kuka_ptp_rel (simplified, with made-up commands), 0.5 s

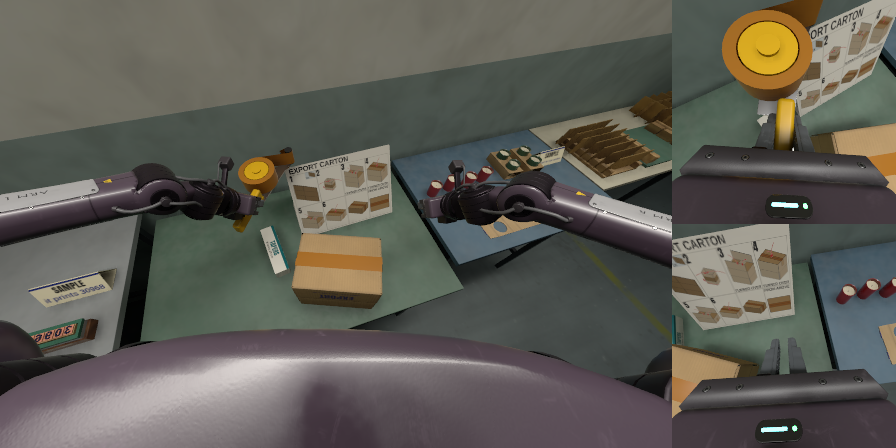R joints 81 73 -102 118 -36 -26 -74, 534 -246 322, 60 16 -79, 26 -97 0, 11. L joints 99 71 -121 118 -32 -25 -70, 532 252 321, 59 -16 -79, -26 -97 0, 22. Torso joints 909. Base. Camera 130 6 846, 53 1 -85, 2 -100 0

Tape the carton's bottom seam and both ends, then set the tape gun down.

R: PTP_REL {A1 0.02, A2 -0.81, A3 0.06, A4 -0.63, A5 -0.30, A6 -0.02, A7 0.32}
L: PTP_REL {A1 -0.17, A2 -0.26, A3 -0.03, A4 -0.77, A5 0.26, A6 0.57, A7 -0.20}
L: GRIP(0.3)
SET_base({forward -0.4, left 0.1, turn_left 0.04})
